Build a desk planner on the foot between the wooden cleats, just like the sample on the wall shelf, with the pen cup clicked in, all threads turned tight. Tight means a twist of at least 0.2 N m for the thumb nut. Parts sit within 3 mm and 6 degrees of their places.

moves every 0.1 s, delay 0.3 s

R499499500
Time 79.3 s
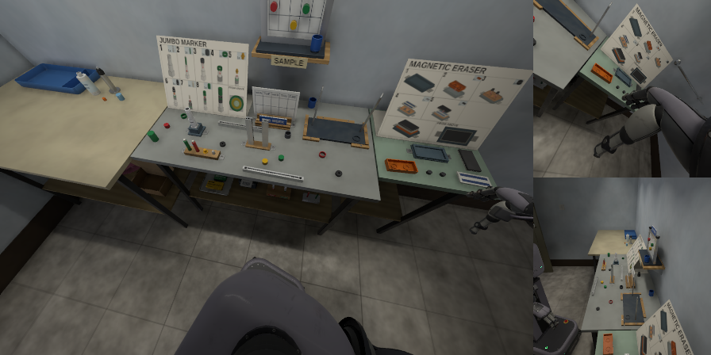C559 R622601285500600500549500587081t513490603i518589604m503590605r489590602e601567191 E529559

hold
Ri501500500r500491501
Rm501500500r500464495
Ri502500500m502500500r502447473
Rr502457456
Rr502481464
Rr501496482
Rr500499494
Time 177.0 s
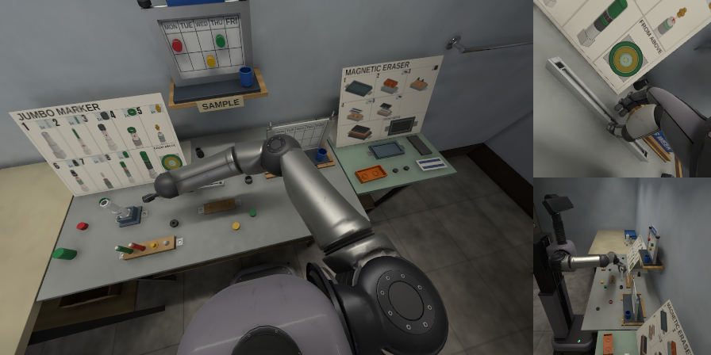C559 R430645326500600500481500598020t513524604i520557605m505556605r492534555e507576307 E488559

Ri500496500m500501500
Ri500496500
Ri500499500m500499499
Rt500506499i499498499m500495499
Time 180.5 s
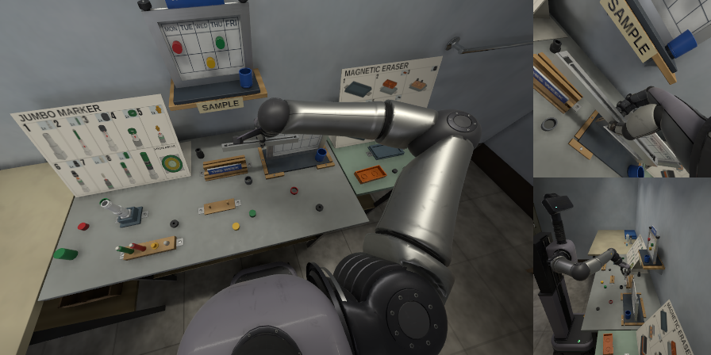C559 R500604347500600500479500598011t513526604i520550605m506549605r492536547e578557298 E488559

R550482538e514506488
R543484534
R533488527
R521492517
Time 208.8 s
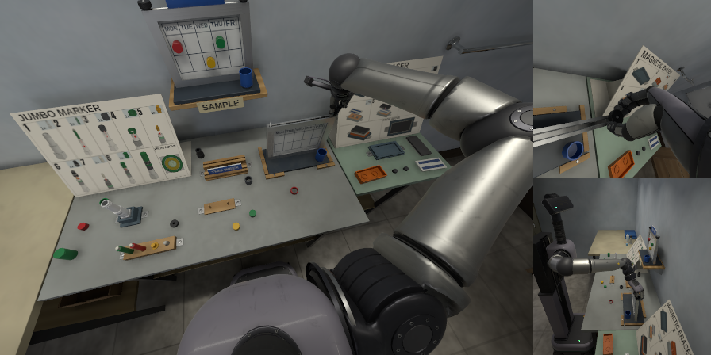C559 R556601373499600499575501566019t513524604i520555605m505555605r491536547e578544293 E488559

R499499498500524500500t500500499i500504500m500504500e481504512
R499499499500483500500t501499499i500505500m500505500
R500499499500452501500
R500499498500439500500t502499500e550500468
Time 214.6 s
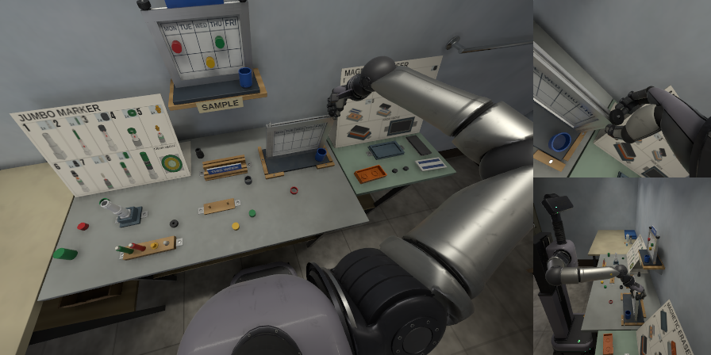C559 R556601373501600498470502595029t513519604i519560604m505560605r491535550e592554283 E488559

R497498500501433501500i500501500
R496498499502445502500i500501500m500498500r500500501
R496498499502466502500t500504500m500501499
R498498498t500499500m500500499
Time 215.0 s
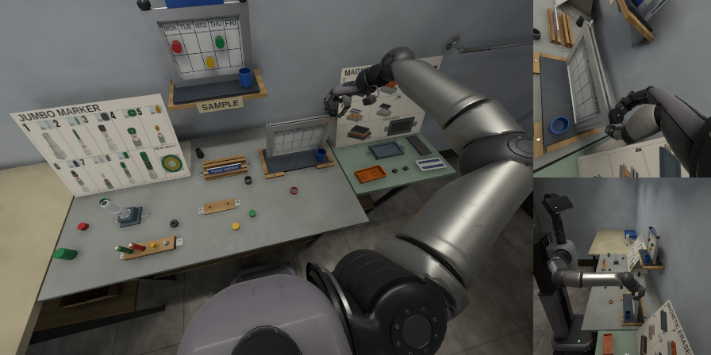C559 R557601373501600498414502550026t512521604i520560606m505559605r492534555e584557293 E488559

Rt501505498i500497499m500496499r500500499
Rt501512497i500494499m500493499r500500497
Rt501513496i500494499m500493498
Rm500493498
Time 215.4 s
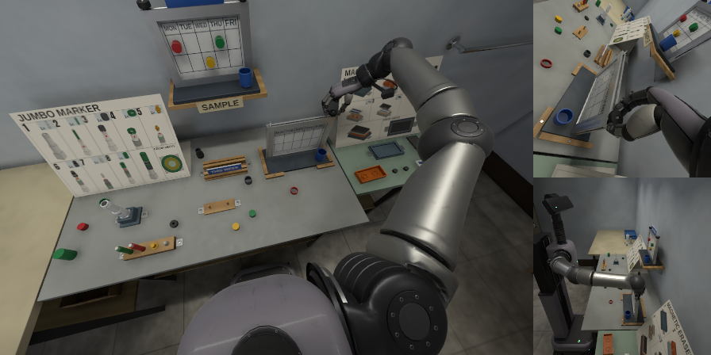C559 R556600373499600500401499514025t513522605i520561605m505558605r492534556e577558299 E488559

Rt501513496i500497499m500492497r500500498
R498499499500505500500r500500498
R499499499500523499500r500500498e523499481
R499499499500544499500t500514496i499497500r500500498
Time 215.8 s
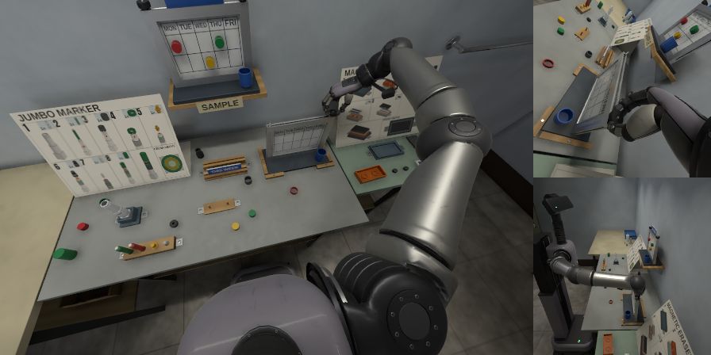C559 R556601373500600500401500513020t513524604i520557604m505556605r492534553e577558299 E488559

R500498499500558500500r500500498
R499498499501564501500
R498499499501564502500r500501498
R498499499501563501500
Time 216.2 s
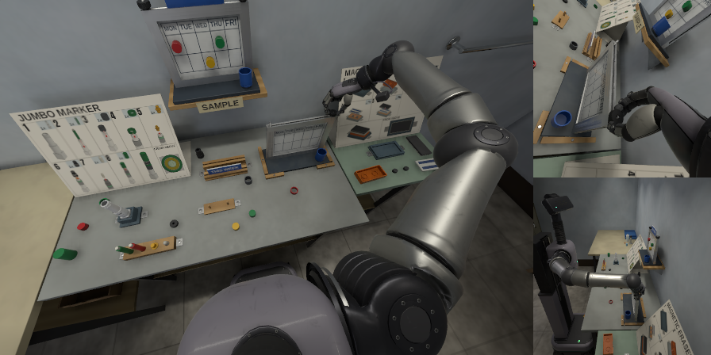C559 R556601373502600499414502550019t513525604i520557605m505556605r492534550e586557291 E488559

R498499500501562501500
R499499500501561501500
R499499500502563501500t501512496r500501499
R500499500501565500500e473471516
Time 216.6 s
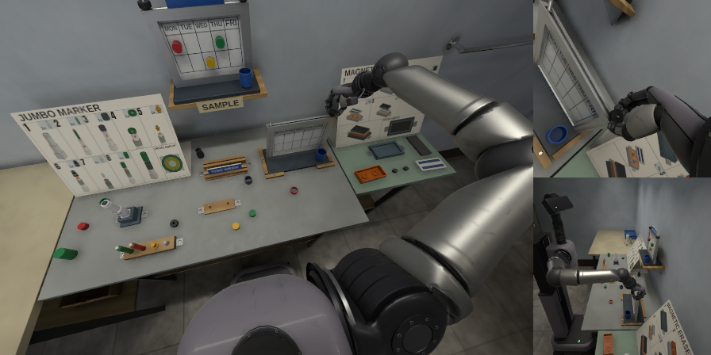C559 R556601373501600499460502592019t513525604i520557605m505557605r492535548e591553284 E488559

R500498501501567500500
R500499501501568500500
R500498500501568499500e450484533
R501498500501568499500t500512497m500493498
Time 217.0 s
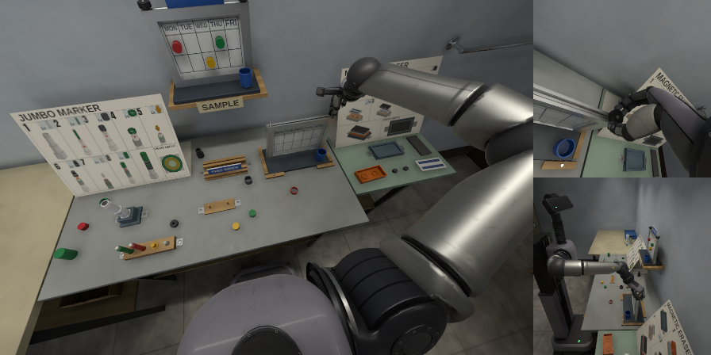C559 R556601373500600498540502592019t513525604i520557605m505556605r492536547e584542287 E488559

R500499500501568499500t500506499i500499500m500497500
R500499499501566499500t500501500i500501500m500501500e449512533
R499499499500537500500t501500499i500503500m500503500
R499499499500495500500t501499499i500504500m500505500
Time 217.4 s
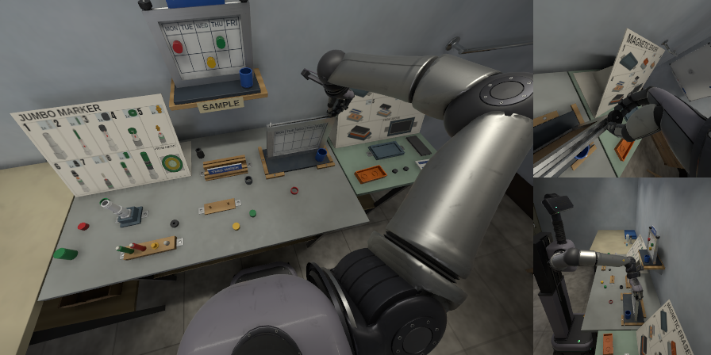C559 R557601373500600499589501546020t513523604i519556605m505555605r492536547e572538295 E488559

R500499499500459501500e532492480
R500499498500441500500
R499499497500435500500t501500500m500501500e553502466
R498499498500433500500t500501500
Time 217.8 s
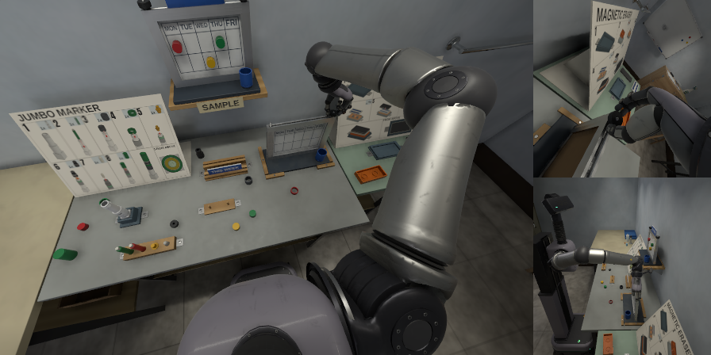C559 R557601373500600500599500517026t512520604i519559605m505558605r492536547e561540301 E488559

R497499499500432501500
R497499499501432501500
R498499499501434500500t500499500r500499502e538530476
R499499499502436500500m500501500r500499504
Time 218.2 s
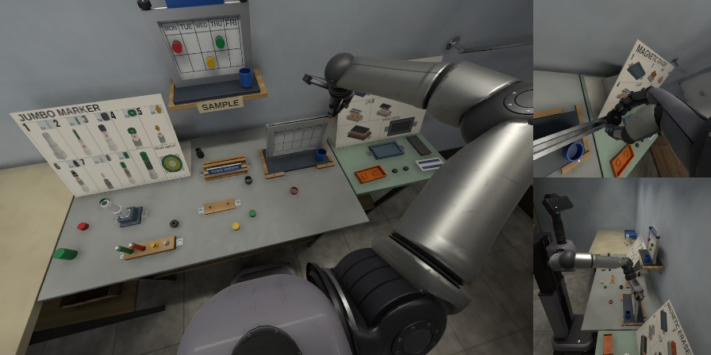C559 R556601373500600499554501584028t513520604i519560605m505560605r492536547e580540289 E488559

R500499500501438500500t499498500i500501500r500498505
R500498500501439501500r500499505
R500498501501438501500r500500504
R500498500501436501500r500500503
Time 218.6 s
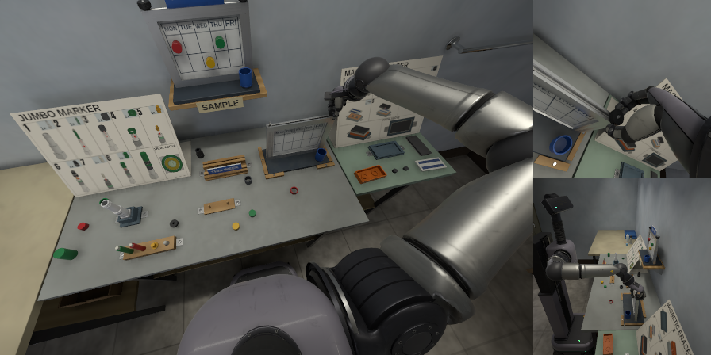C559 R556601373501600498483502599029t513519604i519560605m505560605r492534551e591549283 E488559

R499499500502434501500t500504500i500496500m500496500
R498498500502432501500
R497498500502439502500i500501500m500496500
R496499499501459502500t500503500m500501500
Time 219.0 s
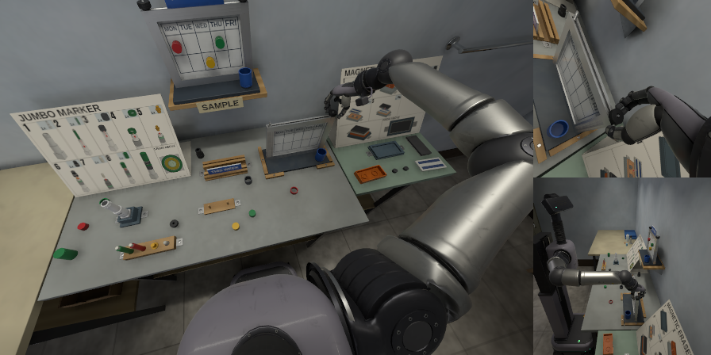C559 R557601373501600498423502563029t513518604i520560605m505560605r492534555e588555288 E488559

hold
Rt500500501
Rt500503499i500498500m500496499
Rt501509497i500495499m500493498r500500498
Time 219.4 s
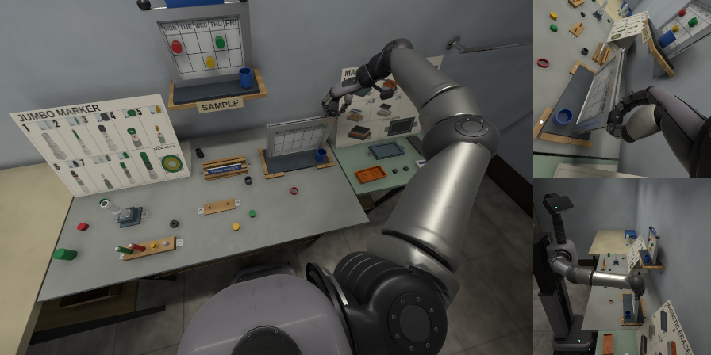C559 R556601373500600500401500516025t513522604i520561605m505558605r492534555e579557298 E488559

R499499499t501514496i500493499m500491498
Rr500500497
Rt501513497i499496500
R499498499500501500500t501513496i499496499m500492497r500500498
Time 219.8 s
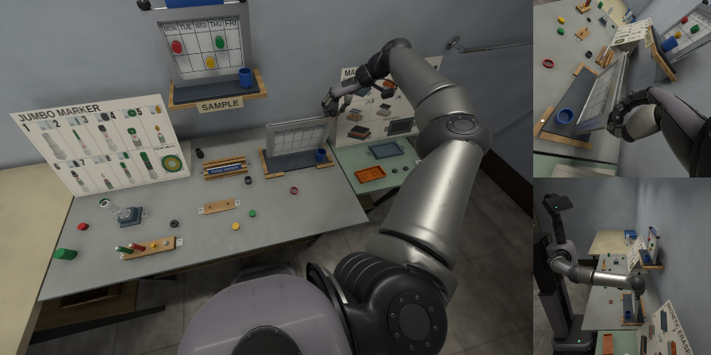C559 R556601373500600500401500513021t513523604i520558604m505556605r492534554e577557299 E488559

R499498499500517499500t501514496r500500498
R500499499500538499500r500500498e534495469
R500499498500555500500r500500498
R500499498501563501500
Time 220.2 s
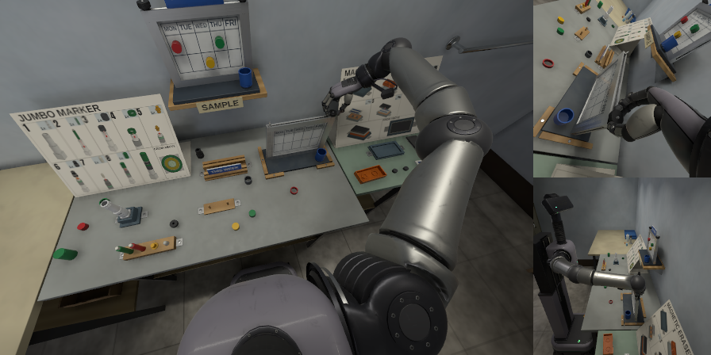C559 R556601373500600499402500518019t513524604i519556604m506556605r492534551e578557298 E488559

R498498499502565501500t500513496i500495499r500501498
R497498500502565501500e508468474
R496499500502564501500e484444486
R498498500501562501500e458425496
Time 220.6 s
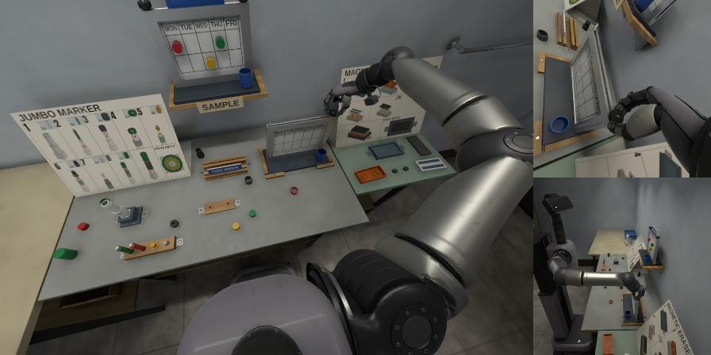C559 R556601373501600499434502575019t513525604i520557605m506556605r492534549e590554286 E488559

R500498499501563501500t503514496i499497500r499501499
R502498499501565500500
R502498499501567500500
R501498500501568499500
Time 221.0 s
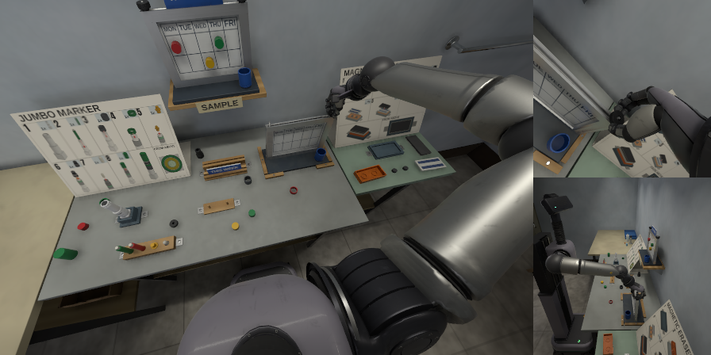C559 R555601373500600499499501600019t510524604i520555604m506556605r492535548e580533284 E488559

R501498500501569499500
R500498500501568499500
R500498500501568499500t500507498i500498499m499496499e452521532
R500499500500567499500t500501500i500501500m500501500
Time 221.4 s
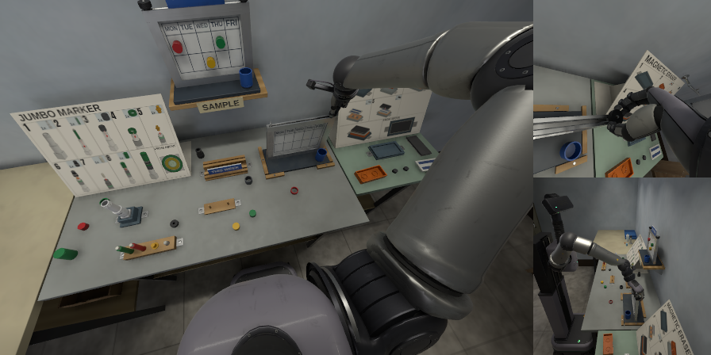C559 R557601373499600499569501573019t514524604i520556605m506555605r491536547e557522290 E488559

R499499499t500500499i500503500m500503500
R498499499500503500500t501500499i500504500m501505500
R499499499500466500500t502499499i500505500m500505500e518481483
R499499498500444500500t502499500i500503500
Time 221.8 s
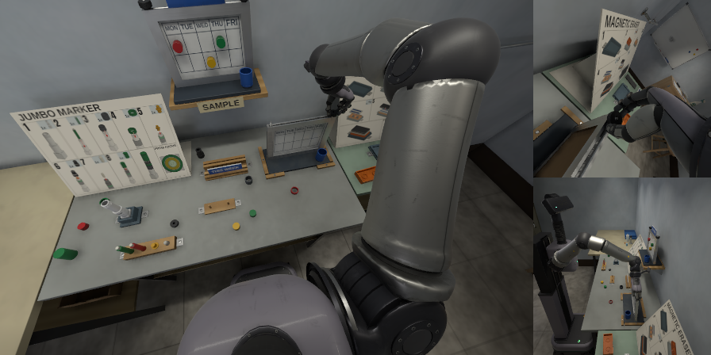C559 R557601373500600500600500509023t511520605i520556605m505555605r491536547e543529300 E488559

R499499497499435500500
R498499498499433500500t500501500e552488470
R497499498500432500500
R497499499500432501500
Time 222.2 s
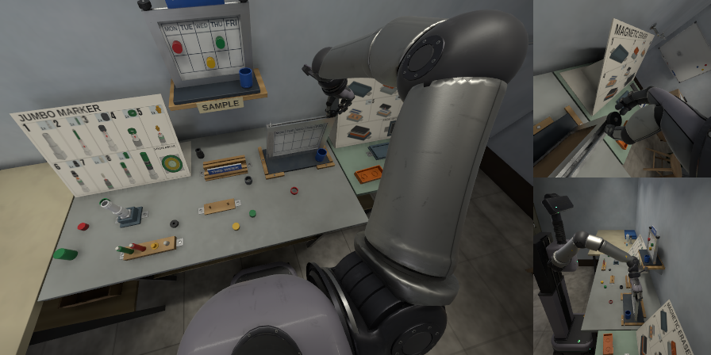C559 R557601373500600500584500554030t514518604i520561605m506560605r491536547e550523293 E488559

R497499499501434500500t499500500r500499502e575534478
R498499499501437500500t499499500r500499504
R499499500501440500500r500499504
R501499500501441500500r501499505
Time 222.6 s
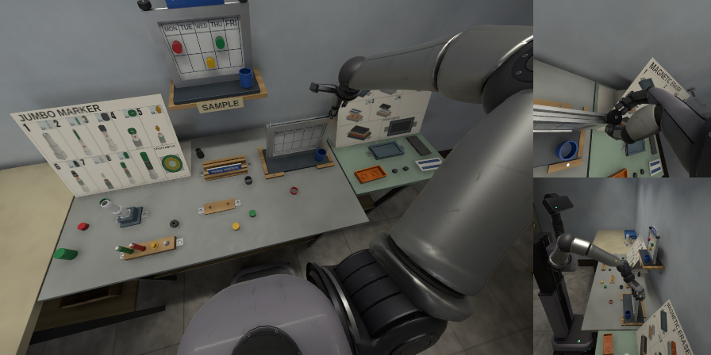C559 R556601373500600498522502597029t514519604i520561605m506560605r491535547e571526285 E488559

R501499500501441501500m500501501r501499504
R502499499501439501500r500500503
R501499499501436501500t500502500i500498500m500498500r500500502
R500498499501433501500t500504501i500496501m500495500
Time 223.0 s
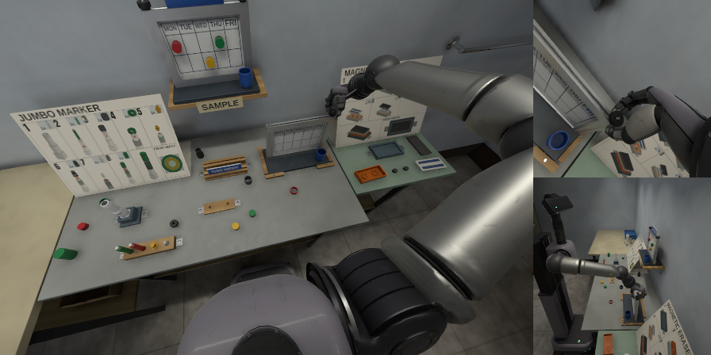C559 R556601373501600498456502590030t513518604i520561605m506561605r492534553e587544284 E488559

R498498500501434501500m500495500
R497499499501451502500t500504500i500501500m499500500
R497499498501472502500t500505500m500501500
Rt500505500m500502500
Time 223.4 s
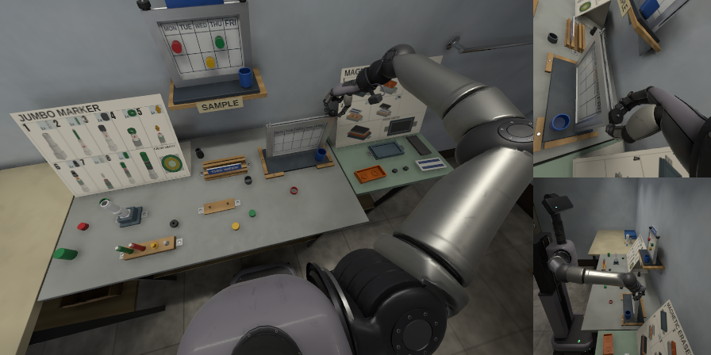C559 R557601373501600499407502537025t513521605i520559606m505558606r492534555e582553294 E488559

Rt500503499i500496499m500497499
Rt500507497i499492499m500494498r500500498
Rt501512496i499491499m500492498
R499499499500509499500t501513496r500500497
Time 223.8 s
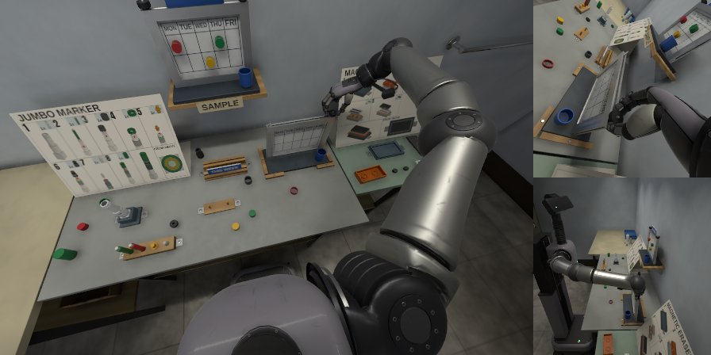C559 R556601373499600500401499514023t513524605i520560605m505559605r492534555e576555300 E488559

R500499499500530499500t501514496
R500499499500549499500r500500498e539489461
R500499499501561500500i499494498r500500498
R499499499501565501500t501514496i499493498m500493498r500500498
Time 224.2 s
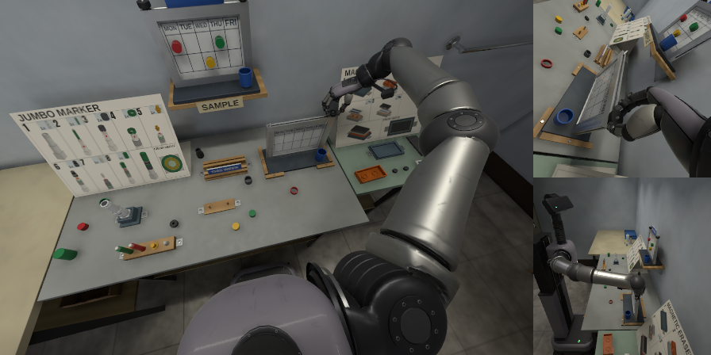C559 R556601373500600499402500519019t513524604i520556605m505556605r492534553e577555299 E488559

R498499499502564501500i499492498r500500498
R497499500502562501500r500500498e491455482
R498499500501560501500r500501498e467439492
R499499500501560501500
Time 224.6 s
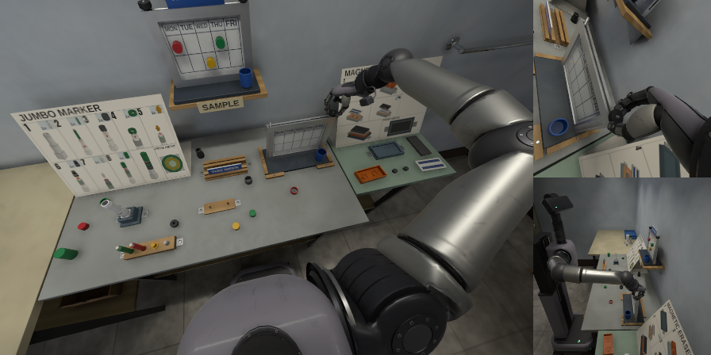C559 R556601373501600499442502582019t513525604i520556605m506557605r492534550e589548285 E488559

R500498500501562501500
R501498500501565500500t504515495i499495498r500501499e418452515
R501498500501567500500
R501498500501568499500
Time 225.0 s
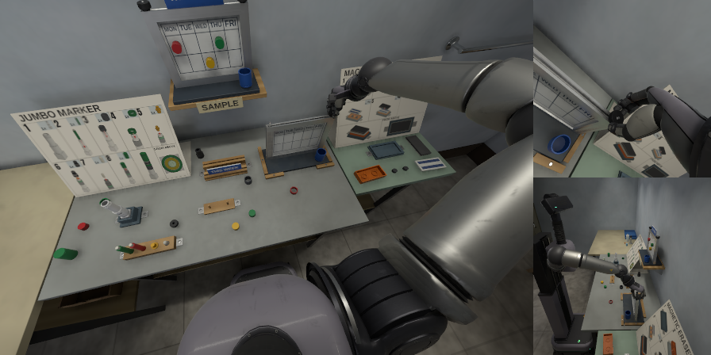C559 R555601373500600499507501600019t511524604i520555605m506556605r492535548e574527284 E488559

R501498500501568499500
R500498500501567499500t501512497i499495499m499495498e450518529
R500499499501567499500t500505499i500498500m500499500
R499499499500563500500t500501500i500502500m500502500
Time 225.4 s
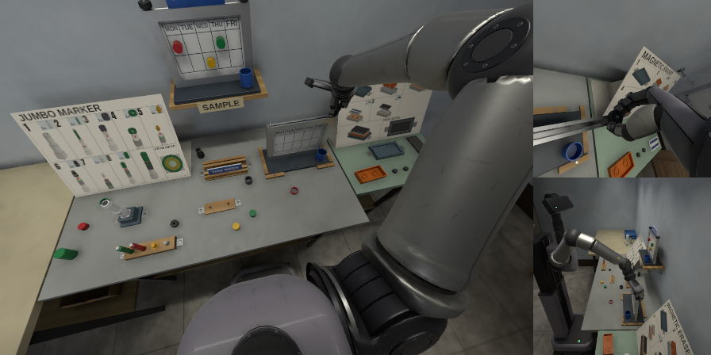C559 R557601373499600499568501574019t513524604i520555605m506555605r492536547e555520289 E488559

R499499499500529500500t500500499i500504500m501503500
R499500499500487500500t501499499i500505500m500505500e507493494
R499499498500454500500t501498499i500504500m500505500
R499498497500439500500i500502500
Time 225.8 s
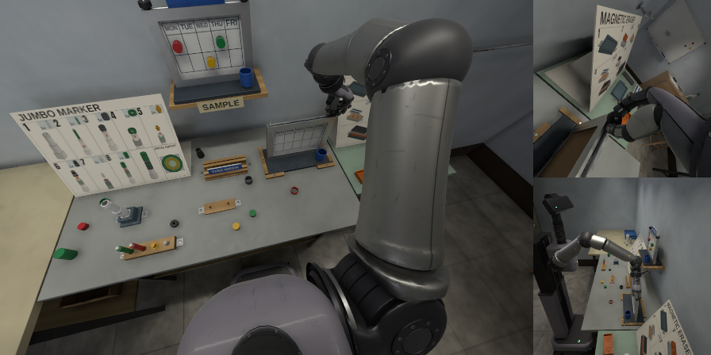C559 R557601373500600500600500507023t512521605i520556605m506556605r492536547e538529300 E488559

R498499497499434500500t501500500e545478471
R498500498499433500500
R497500499500432501500r500500501
R497500499500433501500t499499500r500499504
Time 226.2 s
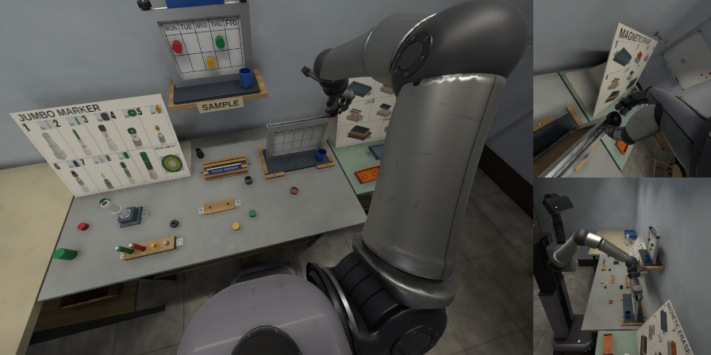C559 R557601373501600500580500561030t513518604i520560605m506561605r492536547e547521292 E488559

R497499499501434501500i500501500e586541480
R498499499501437500500r500499505e583562486
R500498500501438500500r500499504
R502498500501439500500r500499504
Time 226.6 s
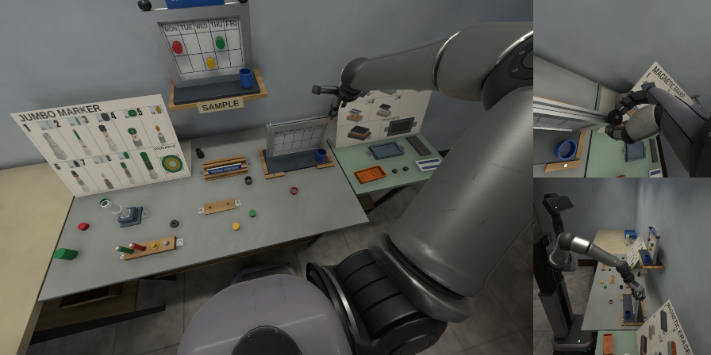C559 R556601373500600498515502599030t513518604i520560605m506561605r492535550e571525285 E488559

R503498500501438501500r500500502
R502499499501436501500
R501499499501434501500t500504500i500497500m500495500
R500499499501432501500
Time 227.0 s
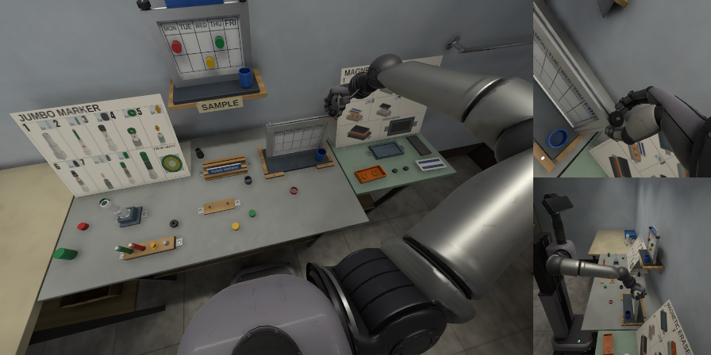C559 R556601373501600498447502585031t513518604i520561605m506561605r492534555e587546284 E488559

R498499499501443502500i500497500m500495500
R496500499501463502500t500503500i500501500m500501500
Rt500503500
R499498497
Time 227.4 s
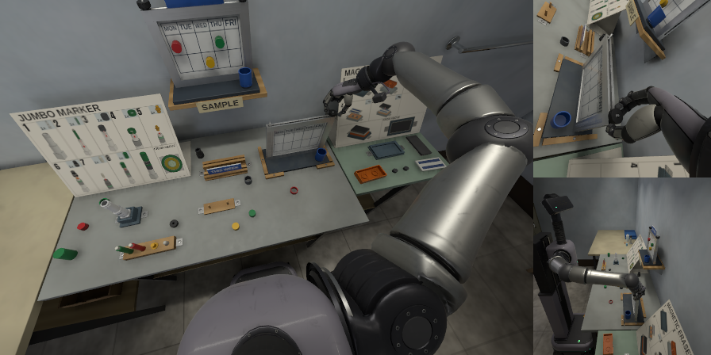C559 R557601373501600499404501528025t513521604i520559605m506557605r492534555e580553296 E488559

Rt500503499i499497500m500496499
Rt501509498i499494499m499492498r500500498
Rt502514496i499492498m499491497
Rr500500497
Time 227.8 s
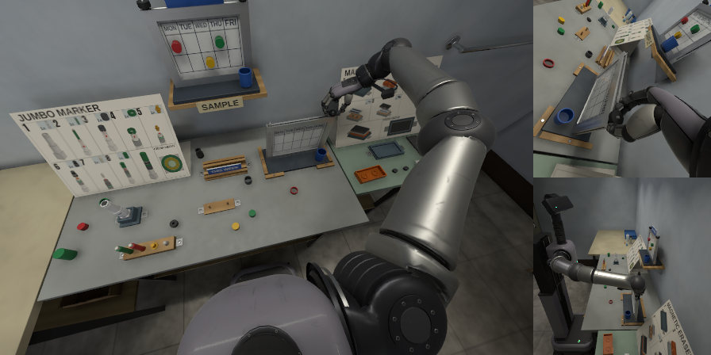C559 R556601373500600500401500513024t512523604i520560605m506559605r492534555e576555300 E488559

Rt501517495i499494499m500491497
Rt501518494i499494499r500500498
R499499499500512500500t501519494i499492499m500490497r500500498
R499499500500532500500t501516495i500493499r500500498
R500499499500551500500t500513496i500495499m500492497r500500498
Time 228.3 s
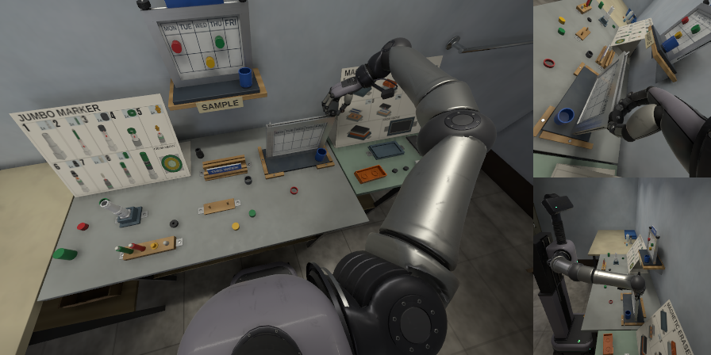C559 R556601373500600500401500513019t513524604i519556604m505556605r492534552e576555299 E488559

R500499499501562500500r500500498e537485458
R499499499501564501500t501514496i499494498m499491497r500501498
R498499499501562501500t501516495i498493498m499490497
R497499500501560501500t502519494i498492498m499488496r500501499e489455483
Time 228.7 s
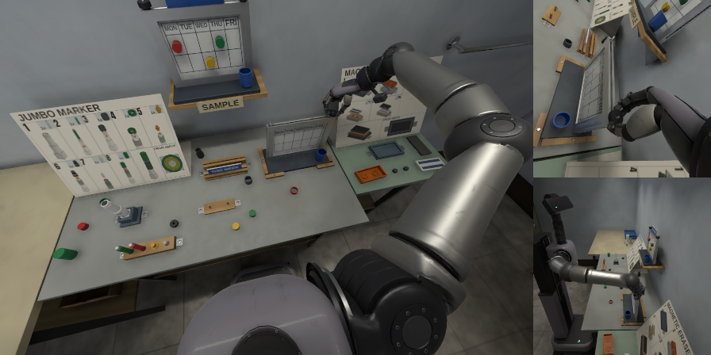C559 R556601373501600499413501548019t513524604i520556605m506556605r492534550e583552293 E488559

R498499500501560501500m500489496e462436494
R499499500501561501500t502519493r500501499
R501498499501563500500t503520493
R501498499501566500500
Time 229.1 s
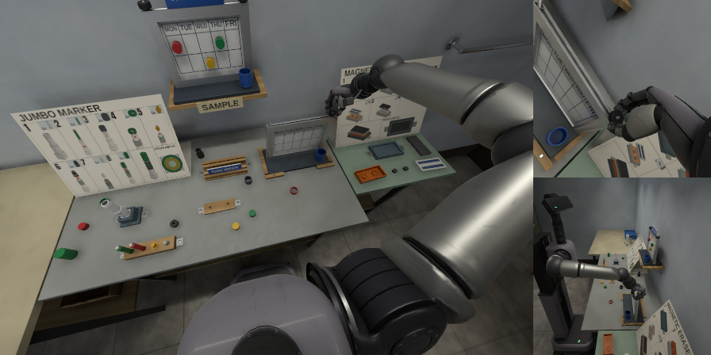C559 R555601373501600499465501594019t512524604i520555605m505555605r492535548e587543284 E488559

R501498499501568499500e412474520
R501498500501568499500
R501499500501568499500
R500499500501568499500t501515495i499494498m500492497
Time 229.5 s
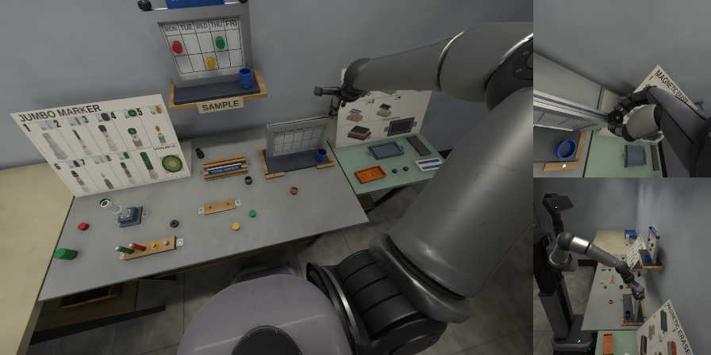C559 R556601373500600499545501589019t512524604i520555605m505556605r492536547e557520287 E488559

R500499499501568500500t500506498i500498499m500498499e463531531
R499499499500560500500t500501500i500502500m500502500
R499499498500524500500t500499500i500504501m500503500
R499499498500483500500t501499500i500505501m500504500
